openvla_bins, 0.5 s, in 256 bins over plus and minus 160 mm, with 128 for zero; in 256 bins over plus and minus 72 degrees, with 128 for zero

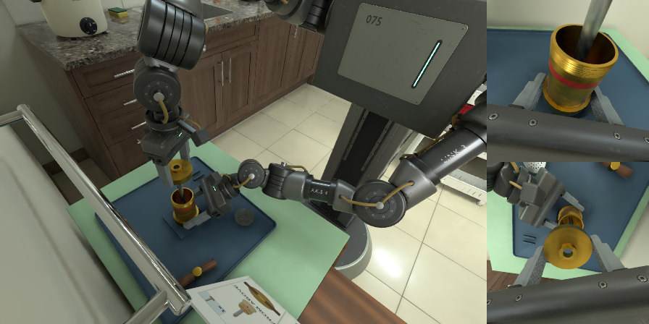R -150 17 537, -4 71 70, -32 66 -68, 68. L -157 139 646, -85 52 6, -36 -66 65, 67. Base. Camera 590, 4 -71 -70

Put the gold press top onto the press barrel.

129 135 130 127 127 127 129 128 128 128 128 128 128 127 128 128 128
